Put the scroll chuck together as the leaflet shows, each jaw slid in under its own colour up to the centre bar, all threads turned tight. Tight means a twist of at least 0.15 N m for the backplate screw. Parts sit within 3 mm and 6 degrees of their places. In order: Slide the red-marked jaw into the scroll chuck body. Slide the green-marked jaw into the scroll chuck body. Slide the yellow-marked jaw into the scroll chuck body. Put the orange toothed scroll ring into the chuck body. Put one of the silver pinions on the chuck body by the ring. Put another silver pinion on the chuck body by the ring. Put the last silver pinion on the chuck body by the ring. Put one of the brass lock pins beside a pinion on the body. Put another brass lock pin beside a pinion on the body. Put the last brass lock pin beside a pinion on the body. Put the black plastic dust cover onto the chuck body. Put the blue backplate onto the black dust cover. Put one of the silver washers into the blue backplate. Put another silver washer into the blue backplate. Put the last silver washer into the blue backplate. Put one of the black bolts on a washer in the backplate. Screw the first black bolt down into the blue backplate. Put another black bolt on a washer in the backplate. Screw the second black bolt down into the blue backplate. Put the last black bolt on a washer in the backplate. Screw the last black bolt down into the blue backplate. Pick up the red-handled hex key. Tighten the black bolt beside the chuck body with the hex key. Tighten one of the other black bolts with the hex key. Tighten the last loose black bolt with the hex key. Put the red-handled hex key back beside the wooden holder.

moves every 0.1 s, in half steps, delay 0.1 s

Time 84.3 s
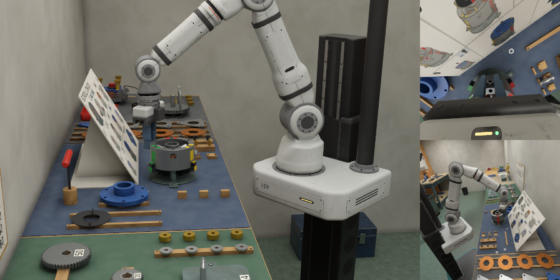C517 R459629661500600500538500593017e534519675

R502500500
hold
hold
R502500500500500500513
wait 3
R498494500
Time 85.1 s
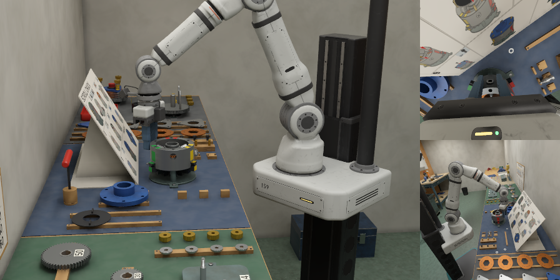C517 R459629661500600500538500593030e534519675

R494484501
R493470505500502500506
R497458510500504500500
R509454521500514500500
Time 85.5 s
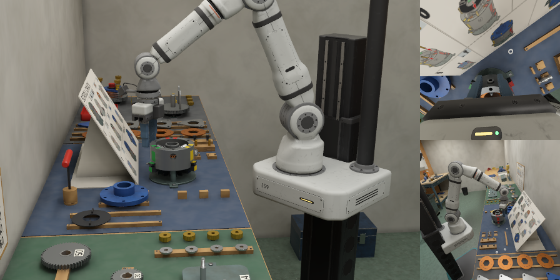C517 R458625662500600500539500592036e536518675

R525456539500528500500
R543466564500544500500
R558478584500556500500
R567502593500562500500
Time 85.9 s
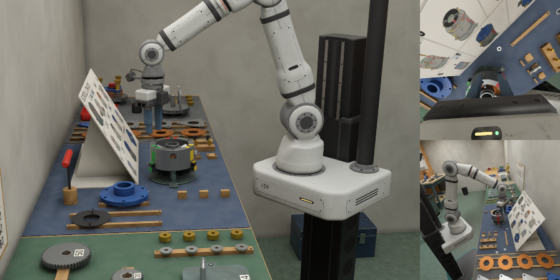C517 R464617671500600500558500581036e547514680

R569526593500564500500
R566544589502564500500
R562554584502562498500
R555556575502556498500
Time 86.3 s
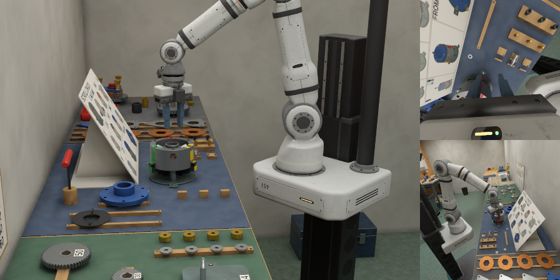C517 R477622687500600499585501553036e554513683

R548552566500548500500
R542544556502536500500
R535538547502526500500
R524528533502516500500
